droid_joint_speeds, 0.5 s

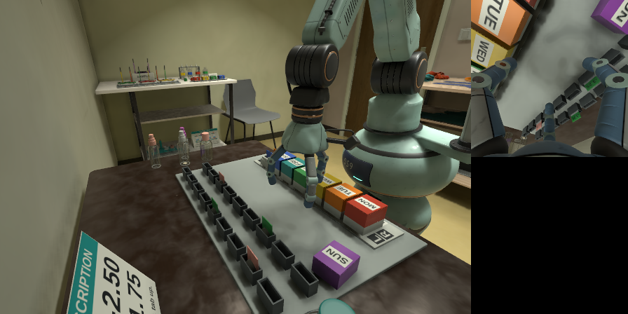R joints -29 25 113 -6 36 13, 383 224 99, 1 1 -100, 93 36 1, 110, tips 0 -63 147, 55 32 147, -54 31 147. Torso joints 287. Base. Camera 607 656 376, -17 -90 -40, -98 19 -3

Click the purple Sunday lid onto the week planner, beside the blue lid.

[-0.35, 0.36, -0.67, -0.02, 0.36, 0.21, 0.23, 0.000, 0.000, 0.000, 0.000, 0.000, 0.000, 0.000, 0.000, 0.000, 0.000, 0.000, 0.000, 0.000]
